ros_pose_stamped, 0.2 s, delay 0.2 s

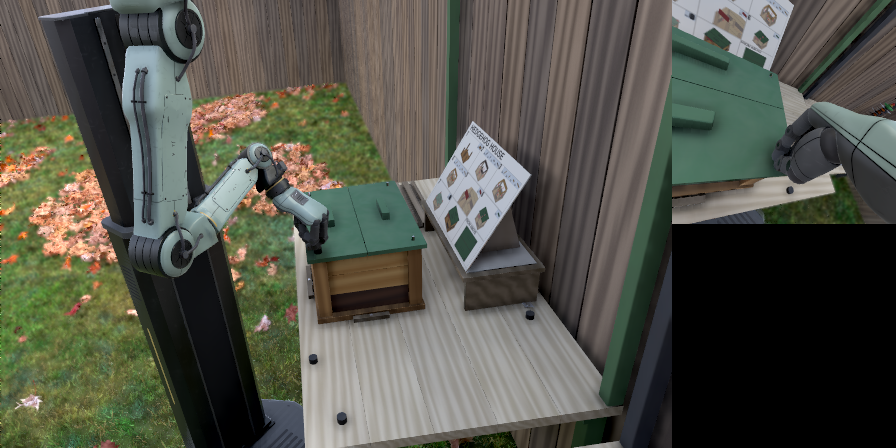R 144 239 215, -1 0 -100, 96 26 -1, 0, tips 20 48 147, 29 56 147, 6 49 141, -13 50 71. Base. Camera 944 -545 897, -59 64 -49, 77 63 -9
pose: {position: {x: 0.1436, y: 0.2386, z: 0.2150}, orientation: {x: -0.606, y: -0.795, z: 0.002, w: 0.002}}
gripper: {position: 0.0000}
thumb: {thumb_x: 0.0195, thumb_y: 0.0476, thumb_z: 0.1475}
index: {index_x: 0.0295, index_y: 0.0557, index_z: 0.1470}
middle: {middle_x: 0.0065, middle_y: 0.0492, middle_z: 0.1412}
ring: {ring_x: -0.0133, ring_y: 0.0500, ring_z: 0.0708}
base: {forward: 0.0000, left: 0.0000, turn_left: 0.000}

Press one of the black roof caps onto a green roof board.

pose: {position: {x: 0.1516, y: 0.2375, z: 0.2131}, orientation: {x: -0.609, y: -0.794, z: 0.001, w: -0.001}}
gripper: {position: 0.0369}
thumb: {thumb_x: 0.0198, thumb_y: 0.0307, thumb_z: 0.1485}
index: {index_x: 0.0314, index_y: 0.0878, index_z: 0.1494}
middle: {middle_x: 0.0085, middle_y: 0.0906, middle_z: 0.1510}
ring: {ring_x: -0.0133, ring_y: 0.0485, ring_z: 0.0803}
base: {forward: 0.0001, left: 0.0000, turn_left: 0.000}
